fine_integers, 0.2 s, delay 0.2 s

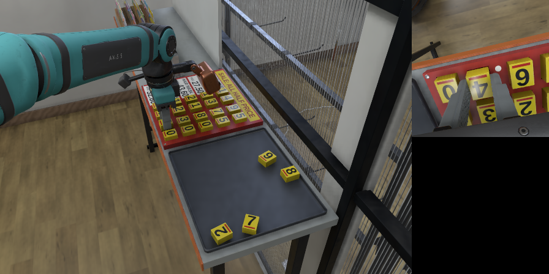R 311 633 36, -1 0 -100, -32 95 0, 27. Camera 449 -105 606, -3 76 -65, 100 1 -4
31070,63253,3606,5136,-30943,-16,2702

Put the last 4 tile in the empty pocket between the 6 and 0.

31093,63264,2787,5122,-30947,-19,2
